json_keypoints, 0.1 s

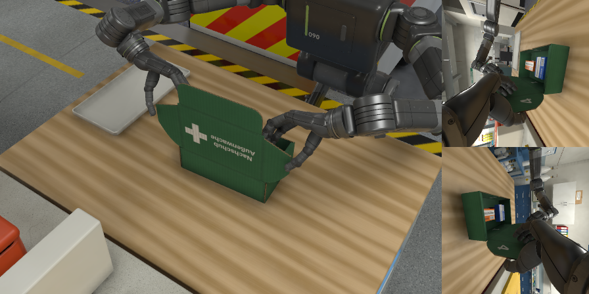R 657 -145 181, 51 44 -74, -59 81 7, 58, tips 15 9 125, 21 83 126, 4 82 125, -13 83 121, -27 83 109. L 636 142 178, 56 -35 -75, 46 89 -7, 55, tips 15 -12 124, 21 -83 126, 4 -82 125, -12 -84 122, -27 -80 109. Base. Camera 1329 466 953, -58 -40 -71, -56 83 0
{"right": {"points": [595.5, -197.3, 269.9, 679.3, -176.2, 178.1, 633.7, -113.6, 183.6], "thumb": [15.3, 9.5, 124.7], "index": [21.4, 82.5, 125.6], "middle": [4.0, 81.7, 125.1], "ring": [-12.6, 82.7, 121.5], "little": [-27.2, 83.5, 109.4]}, "left": {"points": [568.2, 184.2, 268.2, 653.2, 175.8, 175.9, 618.8, 109.2, 180.9], "thumb": [15.0, -12.0, 124.3], "index": [20.6, -82.7, 125.5], "middle": [4.1, -81.6, 125.0], "ring": [-12.3, -83.6, 122.0], "little": [-27.0, -80.4, 109.2]}, "base": [0.0, 0.0, 0.000]}

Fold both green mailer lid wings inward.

{"right": {"points": [591.1, -183.6, 270.8, 670.1, -157.4, 179.6, 637.6, -109.3, 183.8], "thumb": [15.3, 19.5, 124.7], "index": [21.4, 70.5, 125.6], "middle": [4.0, 69.7, 125.1], "ring": [-12.6, 70.7, 121.5], "little": [-27.2, 72.5, 109.4]}, "left": {"points": [564.6, 169.0, 268.8, 646.2, 155.1, 177.6, 622.5, 105.1, 180.9], "thumb": [15.0, -22.0, 124.3], "index": [20.6, -70.7, 125.5], "middle": [4.1, -69.6, 125.0], "ring": [-12.3, -71.6, 122.0], "little": [-27.0, -83.4, 109.2]}}
